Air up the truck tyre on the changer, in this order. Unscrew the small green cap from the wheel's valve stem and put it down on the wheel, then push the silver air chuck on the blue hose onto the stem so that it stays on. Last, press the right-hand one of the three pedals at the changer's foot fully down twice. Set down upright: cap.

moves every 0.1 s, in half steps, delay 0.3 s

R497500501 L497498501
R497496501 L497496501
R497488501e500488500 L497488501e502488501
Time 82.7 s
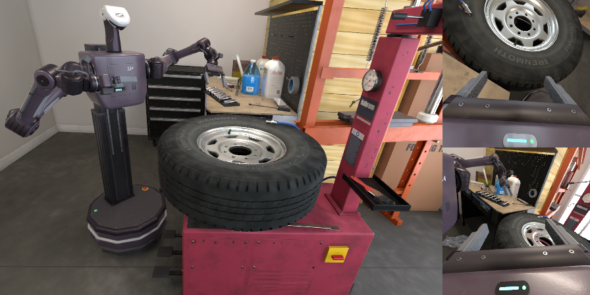C525 R406556515568507573571466438110e304598488 L497576631521573435415481451110e415548702

R496476500e500476500 L498476499e502476501
R496466500e500466500 L498466499e500466500
R497458501e501460498 L496458500e502462501
R497450501e504454495 L496448500e503458499
R498450499e503456497 L497448501e504456500
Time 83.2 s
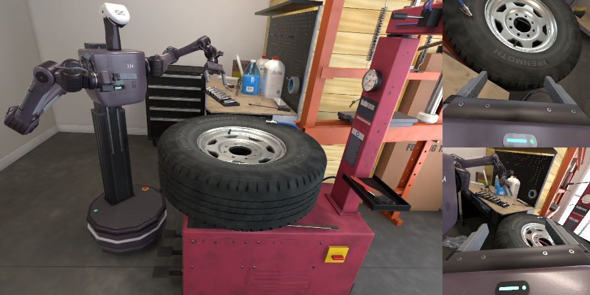C525 R406552516568507573571466438110e304596488 L498572631521573435415481451110e415545702

R498454499e501456498 L497454501e503456499
R497458501e500458500 L498456499e502458501
R496458500e500458500 L498456499e502458501
R496456500e500458500 L497456501e502458501
R496458500e500458500 L497458501e500458500
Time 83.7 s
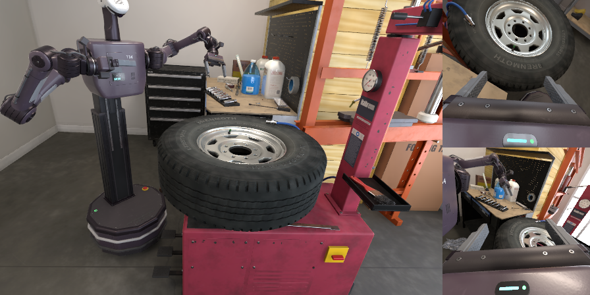C525 R406539515568507573571467438110e304584487 L497559631521573435415481451110e416534702

R497460501e500460500 L497460501e500460500
R497460501e500460500 L496460500e502460501
R497458501e500458500 L496458499e502460501
R497458501e500458500 L498458499e502458501
R496458500e500458500 L497456501e503458499
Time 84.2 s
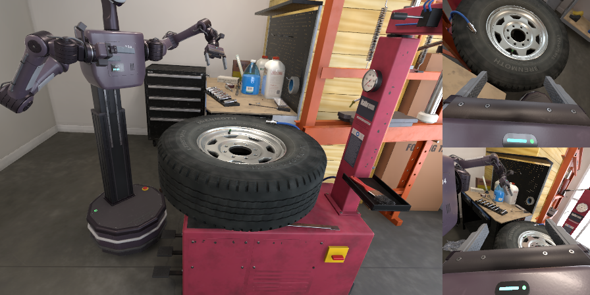C525 R406527516568507573571466438110e304572488 L497548631521573435415481451110e416522702

R496460500e500458500 L497458501e500458500
R497458501e500458500 L497456501e500458500
R497458501e501458498 L496458500e502458501
R496458500e500458500 L497458501e502460501
R496462499e499460502 L497462501e500460500
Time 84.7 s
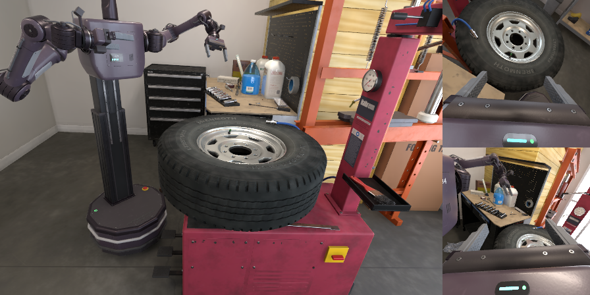C525 R406516516568507573571466438110e304561488 L497537631521573435415481451110e416511702

R497470501e496462505 L498470499e497462501
R497482501e497476503 L496480499e500476500
Re500490500 Le500492500
hold
hold
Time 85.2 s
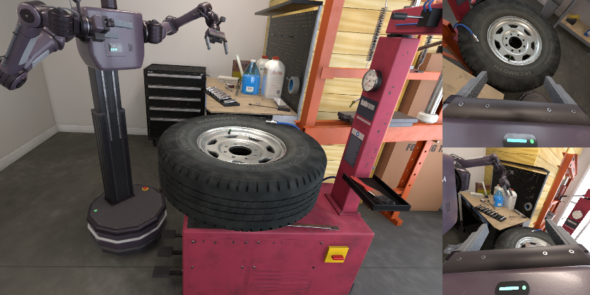C525 R406506516568507573571466438110e304550488 L497527631521573435415481451110e415500702

hold
L499496502501500498500
L504496500503502497500
L513496494507502494500
L523496490509504488500
L531494487510506485500
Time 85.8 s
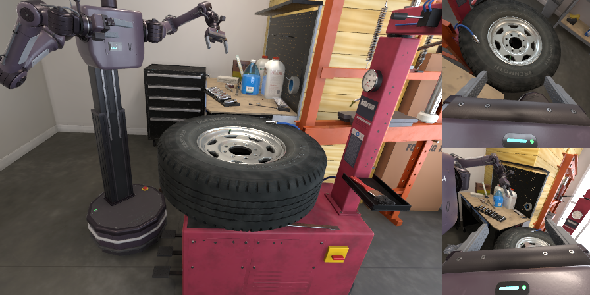C525 R406506516568507573571466438110e304549488 L498526631521574436415482451110e416498702

L540494481513506484500
L548494476516508481500
L553496469518508477500
L558494463517510474500
R496498500 L562494453517512472500
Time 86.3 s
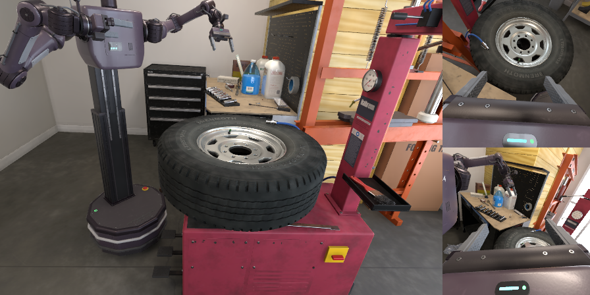C525 R406506516568507573571466438110e304549488 L508526626528577443411500455110e425495700

L564498448517512472500
L567504440516510472500e570508465
L568510437514510471500e569516461
L567516434513508473500e568526458
L564524435510506474500
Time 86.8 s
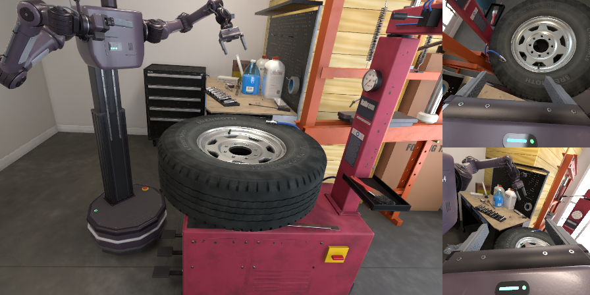C525 R406506515568507573571466438110e303549488 L527526613542577452410529467110e443494692

L560536440510502476500
L557548449508498480500
Re501498498 L555566464508494484500e545580451
L552584484510488491500e534598451
L545612511512480496500e518608454
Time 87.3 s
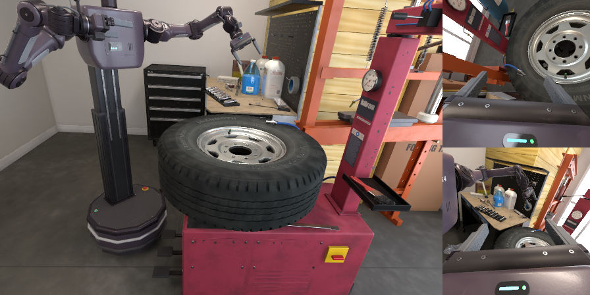C525 R406506515568507573571466438110e303549488 L545535596557571458418551475110e460506680

L535630536516474502500e505606455
L522652558523470513500e498602452
L506668567530470523500e495596442
L489668556533474526500e496586429
L482650529532476528500e503570417
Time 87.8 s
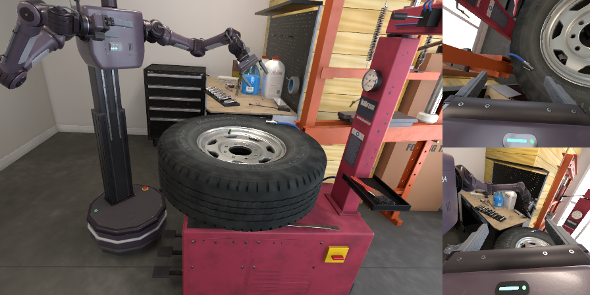C525 R406506515568507573571466438110e303549488 L557567601562576480423555468110e464533668

L486620497525474523500e510552403
L491588468519472518500e513536397
L494562450514468514500e514522394
L492544439509462510500e512512393
L483532435507458509500e507502395
